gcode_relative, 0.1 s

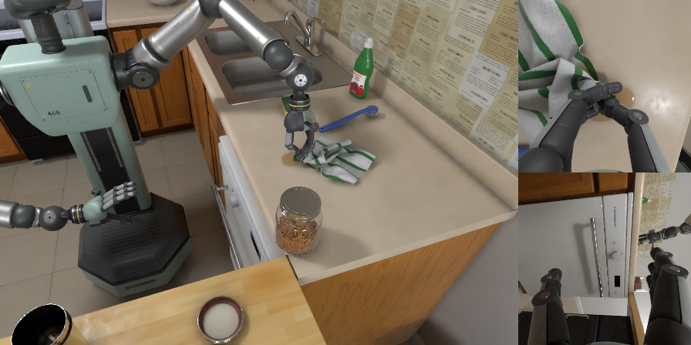R 392 123 772, 1 100 -9, 0 9 100, 126, tips 0 -76 145, 23 74 147, 0 74 147, -23 74 147. L 500 643 937, 25 -1 -97, -1 -100 1, 0, tips 0 -4 142, 23 14 139, 0 -16 151, -23 -14 143. Camera 1205 276 1590, -70 23 -68, 32 95 0

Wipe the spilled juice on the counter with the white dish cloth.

T1 G91 G1 X-0.5 Y0.5 Z0.1
T2 G91 G1 X-10.4 Y-10.2 Z1.0 A0.0 B0.0 C0.0 S0.2
